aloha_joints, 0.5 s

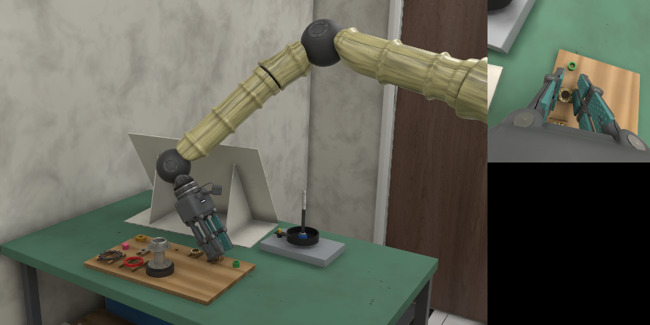R joints 111 40 28 79 -32 -77 34, 717 -395 49, -50 28 -82, 48 88 1, 26. Torso joints 693. Base. Camera 602 861 614, 4 -96 -27, -100 -4 0
[1.935, 0.700, 0.490, 1.376, -0.561, -1.336, 0.593, 0.23, 0.693, 0.000, 0.000, 0.000]

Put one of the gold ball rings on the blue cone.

[2.027, 0.719, 0.469, 1.473, -0.635, -1.384, 0.534, 0.19, 0.693, 0.000, 0.000, 0.000]
